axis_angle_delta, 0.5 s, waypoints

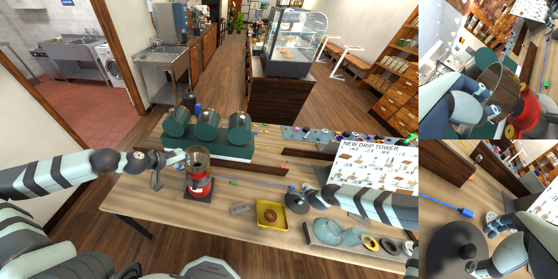R 502 -386 860, 0 0 -100, 85 -53 0, 50, tips 12 8 105, 20 71 105, 5 70 106, -8 34 56. L 446 167 1082, 25 -22 -94, -72 61 -33, 0, tips 13 -33 104, 19 -45 105, 5 -44 105, -8 -32 49. Base. Head 10 45. Camera 134 14 1563, 70 12 -71, 17 -98 0

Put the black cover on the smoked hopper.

right position: -0.2 0.3 -3.2; rotation: 0.02 0.14 0.99 0.5; gripper: 1.5; thumb: 0.0 1.8 0.0; index: 0.0 -1.9 0.0; middle: 0.0 -1.9 0.0; ring: 0.0 0.0 0.0
left position: 0.0 0.0 0.1; rotation: -0.59 -0.81 -0.06 0.1; gripper: 0.3; thumb: 0.0 0.2 0.0; index: -0.1 -0.2 0.0; middle: 0.0 -0.2 0.0; ring: 0.0 0.0 0.0
base: 0.0 0.0 0.0
